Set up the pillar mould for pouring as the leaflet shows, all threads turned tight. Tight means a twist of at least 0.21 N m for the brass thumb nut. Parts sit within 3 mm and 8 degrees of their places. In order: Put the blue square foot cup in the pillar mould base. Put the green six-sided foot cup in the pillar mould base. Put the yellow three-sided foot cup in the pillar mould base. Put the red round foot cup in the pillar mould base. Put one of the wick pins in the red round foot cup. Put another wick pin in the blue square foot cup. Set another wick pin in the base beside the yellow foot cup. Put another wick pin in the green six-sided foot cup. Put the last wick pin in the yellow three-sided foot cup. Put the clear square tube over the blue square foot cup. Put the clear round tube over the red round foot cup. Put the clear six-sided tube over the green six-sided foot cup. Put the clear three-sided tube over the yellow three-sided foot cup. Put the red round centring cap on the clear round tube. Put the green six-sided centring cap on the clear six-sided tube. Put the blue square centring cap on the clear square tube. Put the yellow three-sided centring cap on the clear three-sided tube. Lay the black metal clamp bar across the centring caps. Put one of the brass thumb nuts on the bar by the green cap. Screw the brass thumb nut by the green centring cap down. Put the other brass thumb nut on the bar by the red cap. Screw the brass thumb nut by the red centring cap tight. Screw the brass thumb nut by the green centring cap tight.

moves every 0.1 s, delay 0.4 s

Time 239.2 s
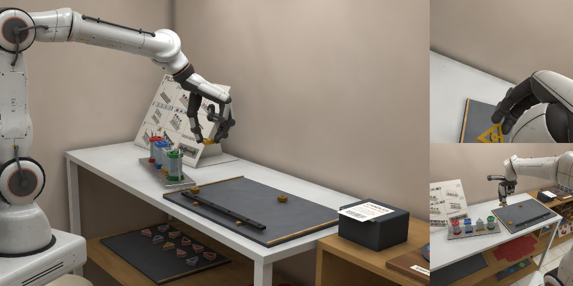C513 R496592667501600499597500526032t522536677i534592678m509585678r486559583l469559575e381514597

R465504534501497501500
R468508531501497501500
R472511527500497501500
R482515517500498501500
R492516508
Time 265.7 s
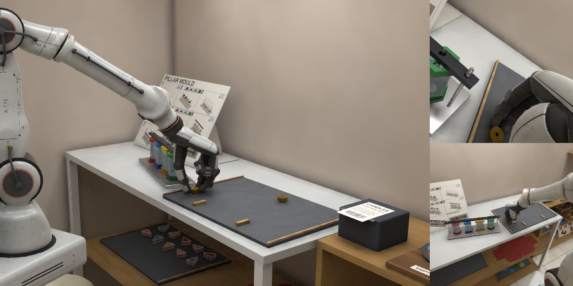C513 R487626650500600500587500549021t521543677i534586678m509585678r486557593l469556584e376514594

R498450504499490501500r500501496l500501497
R497459505499486501500
R496472506500484501500i499495499r500501496l500501497
R496484507501482501500
R496492507501481500500r499501496l500501497
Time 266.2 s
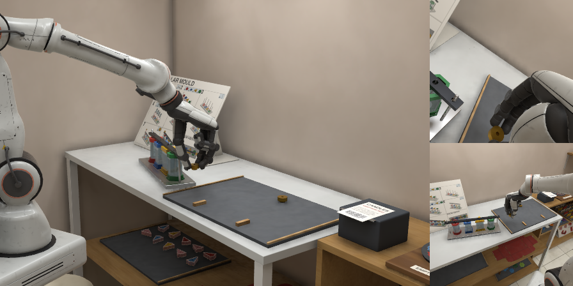C513 R486606651500600500585499553019t521544676i534586678m509585678r486557587l470558578e369515591

R497498507501482500500
R496500507500482501500r499502498
R496500507500482501500
R496500507500482501500
R496500507501483501500
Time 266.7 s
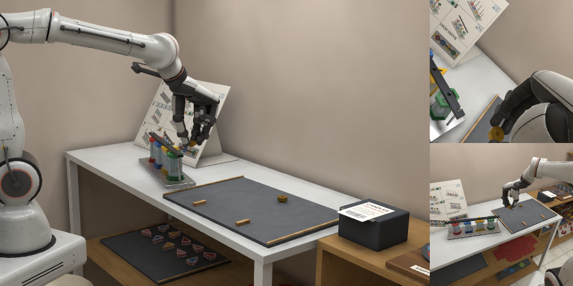C513 R484592654501600500565500576019t521544676i534586678m508584678r486559582l469559574e370515592

R496500507501482501500
R496500507500482501500
R496500507500483501500
R496500507500483501500
R496500507500482500500
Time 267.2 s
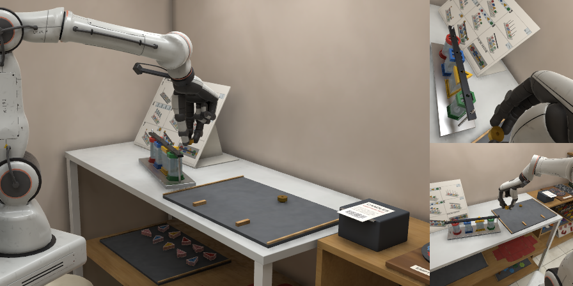C513 R482592658501600500536500593019t521544676i533586678m508584678r485560580l469559573e378514595

R496500507500482501500
R496500506500483501500
R496500506500483501500
R495500507500482501500
R495499507500482501500
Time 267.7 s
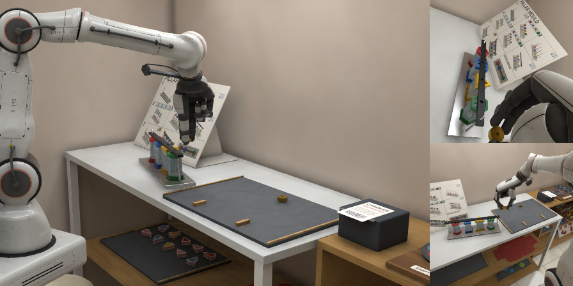C513 R480592662501600500502500600019t521544676i533586678m508584678r485560580l469559573e387515598

R496499507500483501500
R496500507500483501500
R496500506500483501500
R496500506500483500500
R496501506500484500500
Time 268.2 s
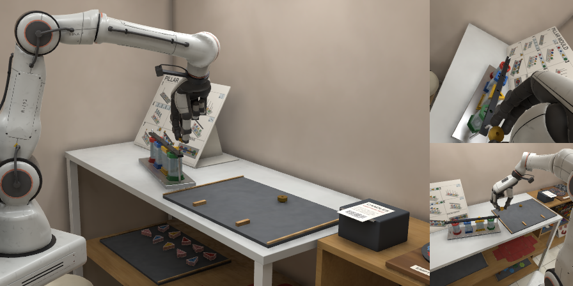C513 R478592666500600500469500595019t521544676i533586678m508584678r485560580l469559573e397516601

R496504506500485501500
R496506505499487501500
R497510503499490500500
R498511501500495500500
R499508500500498501500
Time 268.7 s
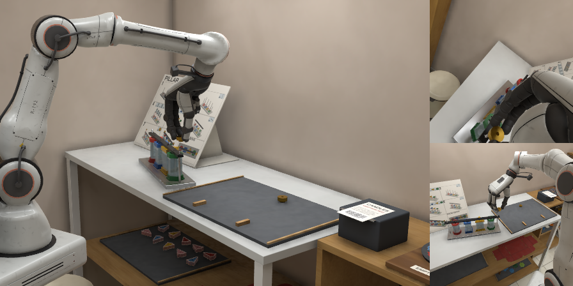C513 R476592670501600501440500580019t521544676i533586678m508584678r485560580l469559573e405519606

hold
hold
hold
hold
hold
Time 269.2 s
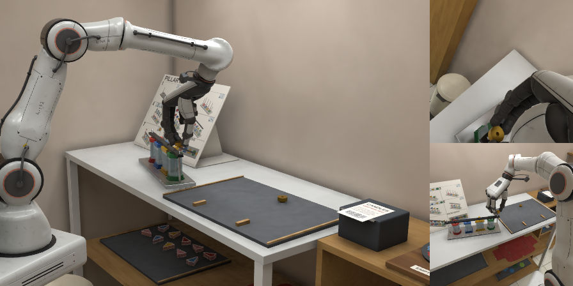C513 R475597671500600500428500570019t521544676i533586678m508584678r485560580l469559573e410521609

R499499500
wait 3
R499500500499500500500
R499501501498500501500
R500502501498500501500
R500502500
R499503499
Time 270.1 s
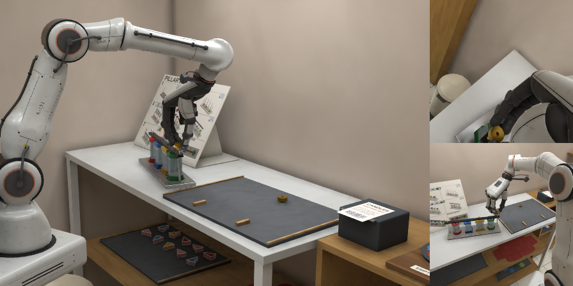C513 R475597671500600500428500570019t521544676i533586678m508584678r485560580l469559573e410521609

R499503499
R499503499
R499503499
R500504500
R500504500
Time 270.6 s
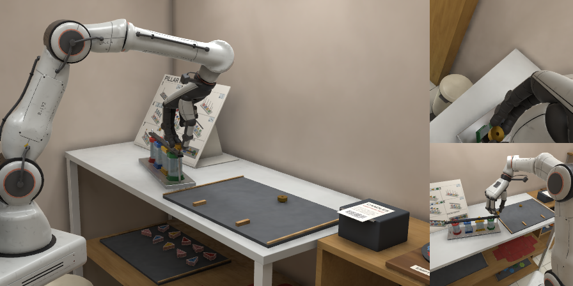C513 R475599672499600497428501570019t521544676i533586678m508584678r485560580l469559573e411522610

hold
Rt502509498i499494498m500497499r500501499l500500499
hold
hold
R499499498502513499500
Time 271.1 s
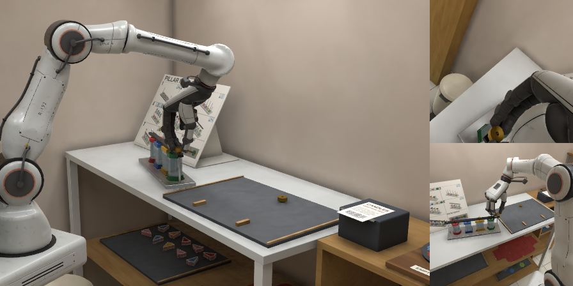C513 R475601672498600497428501570019t521544676i534586678m508584677r485560580l469559573e411522611

R499499497503527498500
R499498498502538498500
R499498498501544499500
R498499498501544499500
R498499499500541498500
R498498499500539498500
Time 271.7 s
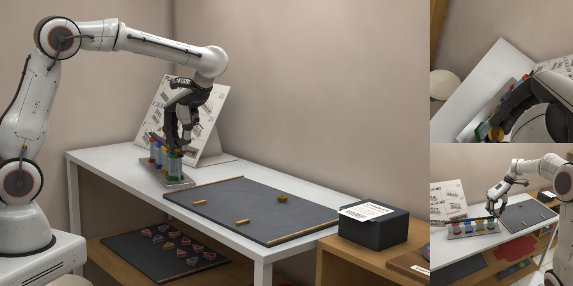C513 R475601671499600500449500586019t521545676i534586678m508585678r486561579l468560572e406519607

R498498499501534498500
R498499499501529498500
R498499499500526499500
R498499499500525499500
R498499500500524499500
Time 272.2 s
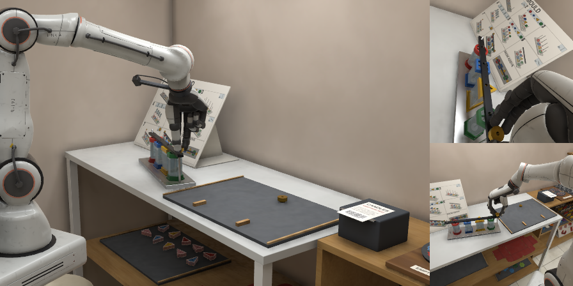C513 R475601671499600500523501597019t521545676i534586678m508585678r486561579l468560572e383515597

R498499500499524499500
R499499500499523499500t503507498i499493498m500494498
R499499500500522499500
R498499500500521499500
R498499500499522500500
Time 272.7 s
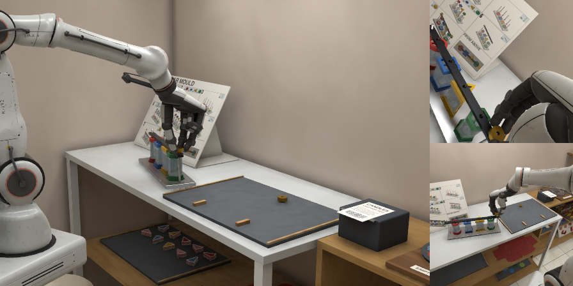C513 R474601671499600500562500578019t521546676i534586678m508586678r486561579l468560572e372515591

R498499500499523500500
R499499501499524500500
R499499501499525499500
R499499500499527499500
R499499501499534500500
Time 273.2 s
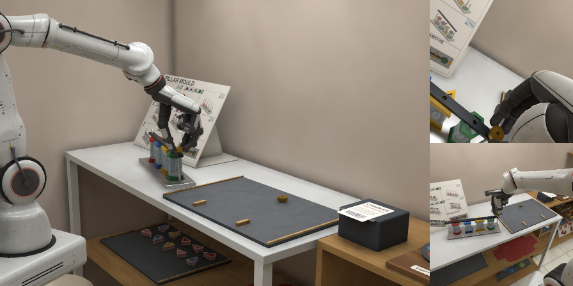C513 R475601671499600500591501541019t522546676i534586678m509585678r486561579l468560572e370515588

R499500501499541500500
R499499501499545500500
R500499501499548501500
R500500501499549501500
R500499501499551501500
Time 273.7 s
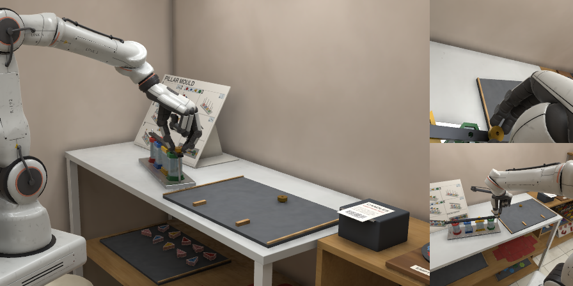C513 R475601671500600501599500486019t522545676i534586678m509585678r486561579l468560572e375515591

R500499501499553501500
R501500501499553501500
R501500501499550501500
R500500501499542501500
R500499501500529501500
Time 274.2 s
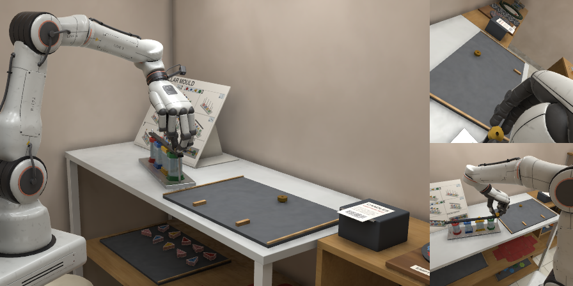C513 R475601671501600501548501412019t522545676i534585678m509585678r486561579l468560572e391517613

R500499501500514501500
hold
hold
R500499500501501500500t501506499i498494498m500495498
Rt500502499i499498499m500498499
